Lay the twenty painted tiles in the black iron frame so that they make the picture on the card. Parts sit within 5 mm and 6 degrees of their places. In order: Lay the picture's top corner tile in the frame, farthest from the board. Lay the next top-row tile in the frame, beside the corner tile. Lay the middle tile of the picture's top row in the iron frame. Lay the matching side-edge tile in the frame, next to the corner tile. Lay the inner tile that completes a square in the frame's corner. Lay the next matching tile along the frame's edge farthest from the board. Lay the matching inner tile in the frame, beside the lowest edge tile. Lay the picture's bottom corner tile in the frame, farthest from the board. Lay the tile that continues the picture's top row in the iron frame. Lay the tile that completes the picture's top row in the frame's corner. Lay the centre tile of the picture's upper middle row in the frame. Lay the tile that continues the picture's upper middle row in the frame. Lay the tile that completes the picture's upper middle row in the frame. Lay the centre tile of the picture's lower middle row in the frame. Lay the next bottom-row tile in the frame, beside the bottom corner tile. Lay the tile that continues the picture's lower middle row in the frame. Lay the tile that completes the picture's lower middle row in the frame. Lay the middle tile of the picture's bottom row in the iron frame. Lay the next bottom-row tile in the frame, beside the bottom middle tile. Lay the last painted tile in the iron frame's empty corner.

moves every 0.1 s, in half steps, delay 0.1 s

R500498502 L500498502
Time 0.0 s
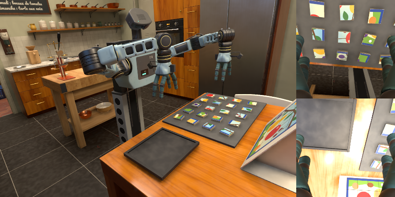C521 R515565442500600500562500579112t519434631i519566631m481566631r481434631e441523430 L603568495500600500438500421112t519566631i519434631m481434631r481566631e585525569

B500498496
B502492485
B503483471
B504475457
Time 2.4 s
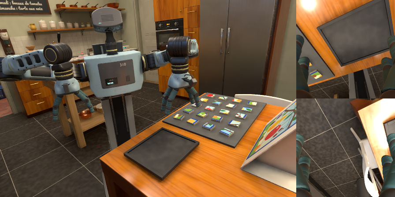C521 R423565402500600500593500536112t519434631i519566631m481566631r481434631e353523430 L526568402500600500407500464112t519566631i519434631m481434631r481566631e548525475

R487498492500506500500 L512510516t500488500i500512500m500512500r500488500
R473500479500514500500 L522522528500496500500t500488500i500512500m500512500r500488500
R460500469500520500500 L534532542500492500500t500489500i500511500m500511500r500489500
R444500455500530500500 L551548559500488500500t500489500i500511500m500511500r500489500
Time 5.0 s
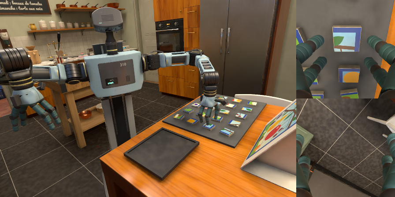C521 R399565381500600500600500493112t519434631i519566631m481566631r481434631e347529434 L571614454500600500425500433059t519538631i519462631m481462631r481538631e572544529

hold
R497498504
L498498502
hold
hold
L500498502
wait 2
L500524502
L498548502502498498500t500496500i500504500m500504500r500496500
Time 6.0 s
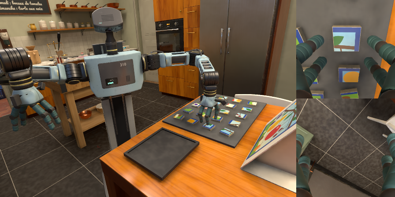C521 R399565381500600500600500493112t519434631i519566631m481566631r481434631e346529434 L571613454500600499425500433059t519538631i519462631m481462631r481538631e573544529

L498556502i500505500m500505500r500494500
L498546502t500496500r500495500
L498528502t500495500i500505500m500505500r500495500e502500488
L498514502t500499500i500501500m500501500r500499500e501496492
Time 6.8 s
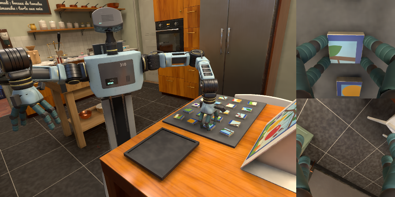C521 R399565381500600500600500493112t519434631i519566631m481566631r481434631e346529434 L571623454500600501426501433045t519530631i519469631m481469631r481530631e573545527

Lm500513497
Lr500487498
L500498502
L500484502
L500468502
L498452500
L491444494
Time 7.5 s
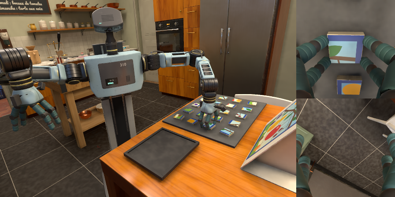C521 R399565381500600501600500493112t519434631i519566631m481566631r481434631e346529434 L571621454500600501426501433045t519530631i519470631m481469631r481530631e573545527

L473450478
L454462458
L428478432
L407488412500498500500
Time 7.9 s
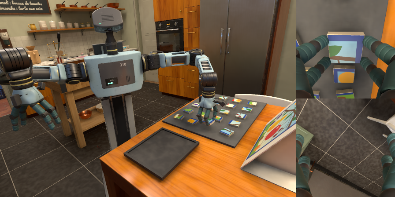C521 R399565382500600500600500493112t519434631i519566631m481566631r481434631e346529434 L568613451501600500426501433045t519530631i519470631m481469631r481530631e573543526

L392496400e483490380
L387498393498496502500e472492370
L384498392e462492370
L384498392e451496373
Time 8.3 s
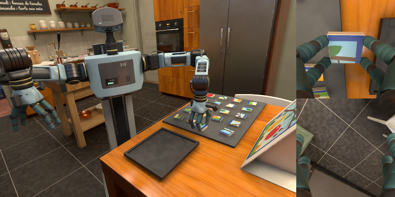C521 R399565381500600500600500493112t519434631i519566631m481566631r481434631e346529434 L553612436501600501427501432045t519530631i519470631m481469631r481530631e571542508

L384498392498498502500
L384498390498498500500
L384498390498496500500
L384498390
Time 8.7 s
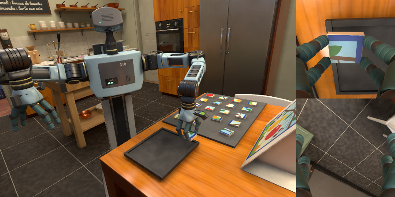C521 R399565381500600500600500493112t519434631i519566631m481566631r481434631e346528434 L535612418500600501428501431045t519530631i519470631m481469631r481530631e562542488

L384498390
L385502395496498501500
L397506407496498501500
L415512424496496501500
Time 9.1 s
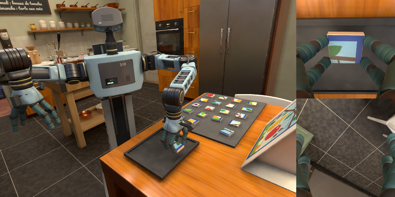C521 R398565381500600500600500493112t519434631i519566631m481566631r481434631e346528434 L517612400500600501429501430045t519530631i519470631m481469631r481530631e546544469

L440514446
L461512463
L479506480
hold
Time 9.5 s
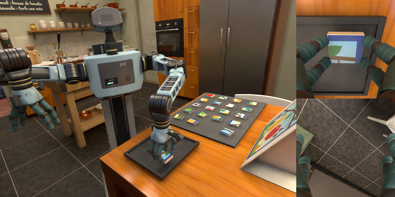C521 R398565381500600500600500493112t519434631i519566631m481566631r481434631e346528434 L505614389500600501430500429045t519530631i519470631m481469631r481530631e531547461

hold
hold
hold
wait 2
L504498503
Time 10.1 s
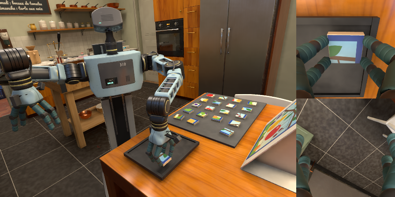C521 R398565381500600501600500493112t519434631i519566631m481566631r481434631e346528434 L504615388500600500430500429045t519530631i519470631m481469631r481530631e529547460

L506500503
hold
hold
hold
hold
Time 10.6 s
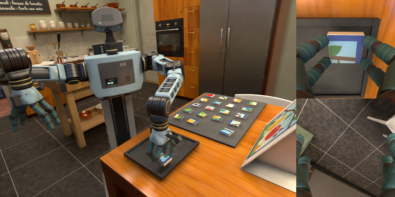C521 R398565381500600501600500493112t519434631i519566631m481566631r481434631e346528434 L504615388500600500430500429045t519530631i519470631m481469631r481530631e529547460

L497512506502498500500
L497526508
L497534508
L499532506
L501524504i500512498r500486497
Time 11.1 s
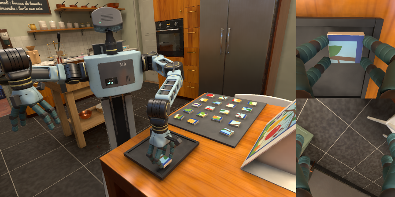C521 R398565381500600501600500493112t519434631i519566631m481566631r481434631e346528434 L504618388499600501431500428045t519530631i519470631m481469631r481530631e528549460

L502516502t500494499i500509498m500509498r500489497
L502506502t500498500i500503500m500503500r500496500
L502500502495500503500t500501500i500499500m500499500r500501500
L503492505486500512500t500503500i500497500m500497500r500504500
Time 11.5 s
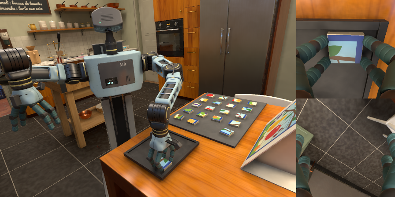C521 R398565381500600501600500493112t519434631i519566631m481566631r481434631e346528434 L504622388500600501430500428045t519531631i519469631m481469631r481530631e528551460

L503488505477500519500t500504500i500497500m500497500r500504500
L495488495479500517500i500497500m500497500
L484492483r500502500
L479496478
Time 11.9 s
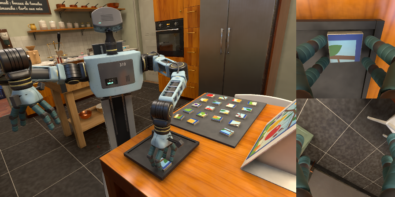C521 R399565381500600501600500493112t519434631i519566631m481566631r481434631e346528434 L504620388493599492431489429052t519534631i519466631m481466631r481534631e535550463

L481498481r500501500
L488498488500500502500
hold
hold
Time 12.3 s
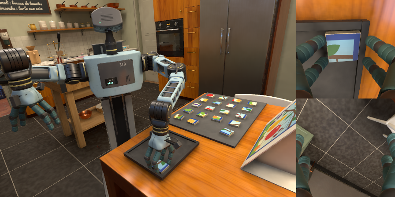C521 R398565381500600501600500493112t519434631i519566631m481566631r481434631e346528434 L501620385491599490431486429054t519535631i519465631m481465631r481535631e532551461

hold
hold
hold
L503484507t500503500i500498500m500498500r500503500
L506470511
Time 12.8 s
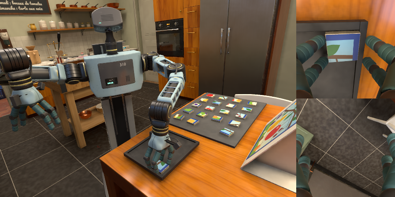C521 R398565381500600501600500493112t519434631i519566631m481566631r481434631e346528434 L501620384490599490431486429054t519535631i519465631m481464631r481535631e531551461

L510456514i500498500
L516454517r500501500
L537464524500502498500
L561480538502504498500
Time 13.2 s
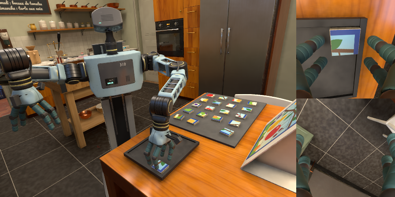C521 R398565381500600501600500493112t519434631i519566631m481566631r481434631e346528434 L502615386490599489431486429059t519538631i519463631m481463631r481537631e535548463

L594490556503506496500
L622496572505506497500e591484565
L639498581505506497500
L646498586505506495500
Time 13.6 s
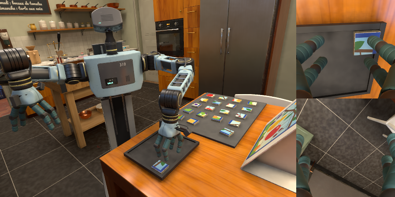C521 R398565381500600501600500493112t519434631i519566631m481566631r481434631e346528434 L514612393492599490429487431059t519538631i519463631m481463631r481537631e546546469

L648500588505506495500
L650500589505508495500
L650500589507508495500
L650500589507508495500
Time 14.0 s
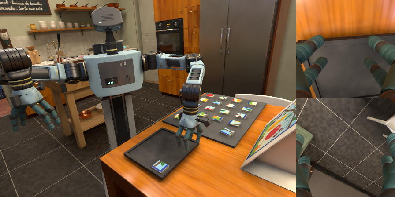C521 R398565381500600501600500493112t519434631i519566631m481566631r481434631e346528434 L537612406494600492427490433059t519538631i519463631m481463631r481537631e560544484

L650500589507508495500
L650500587505506495500
L648500586505506495500
L646502586505506495500
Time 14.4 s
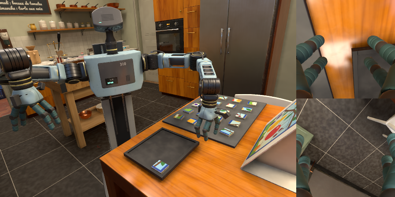C521 R399565381500600501600500493112t519434631i519566631m481566631r481434631e346528434 L560612419496600495424494436059t519538631i519463631m481463631r481537631e568544498

L629508577507508495500
L607514566505508495500
L578514547505506495500
L553512533
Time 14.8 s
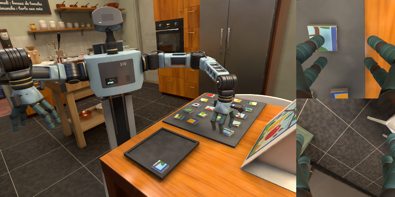C521 R399565382500600500600500493112t519434631i519566631m481566631r481434631e346528434 L582613432498600498421497439059t519538631i519463631m481463631r481537631e571545508

L529506519503502496500
hold
L503500505
hold
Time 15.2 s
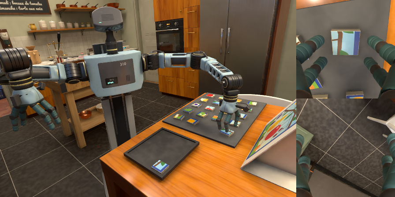C521 R399565381500600500600500493112t519434631i519566631m481566631r481434631e346528434 L589615436500600499420499440059t519538631i519463631m481463631r481537631e571545510

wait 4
L496500499
hold
hold
L498498502
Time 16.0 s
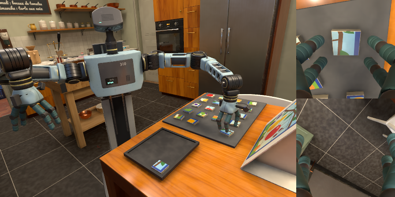C521 R399565381500600500600500493112t519434631i519566631m481566631r481434631e346528434 L588615436500600500420500440059t519538631i519463631m481463631r481537631e571545510

hold
hold
L498518502
L497538504t500496500i500504500m500503500r500496500e498506486
L497546504i500506500m500506500r500494500
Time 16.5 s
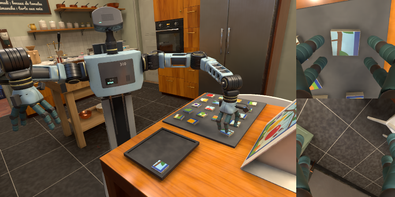C521 R399565381500600500600500493112t519434631i519566631m481566631r481434631e346528434 L588616436500600500420500440059t519538631i519463631m481463631r481537631e571545510

L500538502t500496500i500505500m500505500r500496500
L500524502500498500500t500495500i500505500m500505500r500495500
L500514502t500499500i500501500m500502500r500498500
Lt500496500i500507499m500507499r500493499
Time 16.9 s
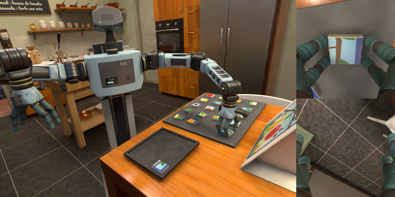C521 R399565381500600500600500493112t519434631i519566631m481566631r481434631e346528434 L588622436500600500420500440048t519532631i519468631m481468631r481532631e571547508

Lt500493499i500512498m500512498r500488498
Lt500492498i500514497m500514497r500486497
hold
Lt500493499
hold
L498498502
L498486502
L498470502
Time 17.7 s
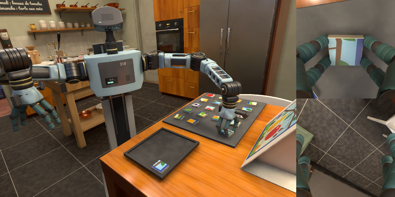C521 R399565381500600500600500493112t519434631i519566631m481566631r481434631e346528434 L588623436500600500420500439045t519531631i519470631m481469631r481530631e571547508

L496452501500498500500
L488442498500494500500
L466448486500480500500
L436462472500464500500
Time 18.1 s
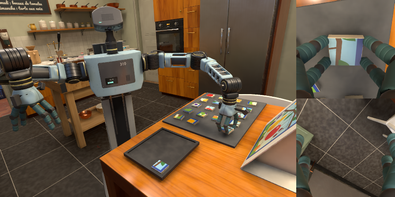C521 R399565381500600501600500493112t519434631i519566631m481566631r481434631e346528434 L588617436500600500421500439045t519531631i519470631m481469631r481530631e571545509

L400478454500444500500
L370488441500430500500
Re502500500 L351494434500420500500e475492427
L341496430500414500500
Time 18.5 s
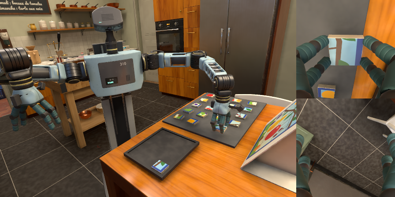C521 R399565381500600500600500493112t519434631i519566631m481566631r481434631e346528434 L575612429500600500439500421045t519531631i519470631m481470631r481530631e570544505

L341498428500412500500
L339498428500410500500
L339498428500410502500
L339498430500410502500
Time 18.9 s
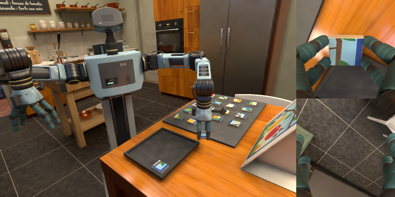C521 R399565381500600500600500493112t519434631i519566631m481566631r481434631e346528434 L550612417501600500482501402045t519531631i519470631m481470631r481530631e565543491

L339500430498410502500
L343500430498410500500
L358506437498410500500e408502414
L383512449498414500500
